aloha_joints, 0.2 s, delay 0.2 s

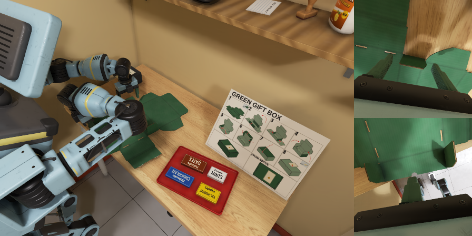R joints 120 5 -95 115 81 -90 122, 360 37 113, 17 -4 -98, -19 -98 1, 0. L joints 106 15 -78 63 75 -92 125, 624 110 65, 0 0 -100, 98 -19 0, 90. Torso joints 386. Base. Camera 122 -731 902, 50 47 -72, 69 -72 0
[1.850, 0.266, -1.370, 1.097, 1.316, -1.602, 2.188, 0.82, 2.100, 0.089, -1.658, 2.013, 1.416, -1.579, 2.121, 0.00, 0.386, 0.000, 0.000, 0.000]

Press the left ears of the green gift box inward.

[1.846, 0.265, -1.371, 1.095, 1.315, -1.598, 2.187, 0.82, 2.086, -0.220, -1.700, 1.752, 1.337, -1.596, 2.175, 0.00, 0.388, 0.000, 0.000, 0.000]
